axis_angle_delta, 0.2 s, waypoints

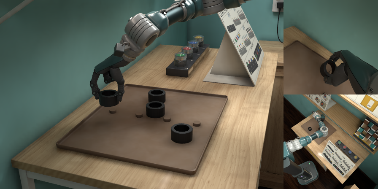R 480 -619 86, 0 -1 -100, 26 -97 1, 51, tips 15 13 124, 24 80 125, 6 79 125, -10 41 57, -22 40 52. Base. Camera 1167 63 494, -71 -58 -39, -62 78 -3

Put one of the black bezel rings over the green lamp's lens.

position: -4.3 0.7 3.2; rotation: 0.01 0.01 -1.00 7.0; gripper: 3.6; thumb: 0.1 2.2 -0.4; index: -0.1 -1.2 -0.2; middle: 0.0 -1.2 -0.3; ring: -0.1 0.1 -0.1; little: 0.0 0.0 0.0
base: 0.0 0.0 0.0
